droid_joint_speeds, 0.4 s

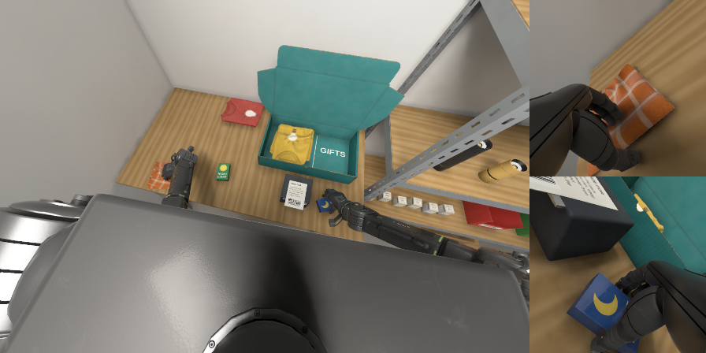R joints 21 54 -82 95 -14 -27 78, 362 -225 820, 1 1 -100, 92 38 2, 68, tips 12 1 106, 18 80 107, 4 82 106, -11 84 103, -23 84 88. L joints 6 11 15 64 -36 -71 95, 381 485 816, -2 10 -99, 16 -98 -11, 43, tips 13 -11 105, 18 -67 105, 3 -67 106, -11 -67 102, -23 -69 92. Torso joints 928. Base. Camera 111 10 1575, 40 7 -91, 18 -98 0

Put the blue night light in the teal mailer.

[0.00, -0.01, 0.00, 0.00, 0.00, 0.00, 0.00, 0.10, -0.001, -0.027, -0.005, 0.000, 0.013, -0.005, 0.000, -0.003, 0.000, 0.000, -0.008, 0.000, 0.000, -0.006, 0.004, 0.00, 0.00, 0.00, -0.01, 0.00, 0.01, 0.00, 0.47, 0.000, 0.000, 0.000, 0.000, 0.000, 0.000, 0.000, 0.000, 0.000, 0.000, 0.000, 0.000, 0.000, 0.000, 0.000, 0.000, 0.000, 0.000, 0.000]
